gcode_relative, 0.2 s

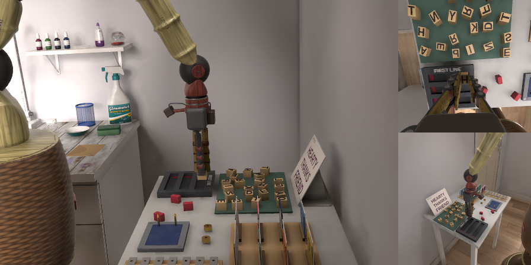R 557 -19 80, 1 0 -100, -40 -91 0, 20. Base. Camera 178 -1300 550, 27 92 -27, 95 -30 -6

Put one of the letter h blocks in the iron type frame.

G91 G1 X-6.0 Y0.3 Z-6.0 A0.0 B0.1 C0.7 S17.2
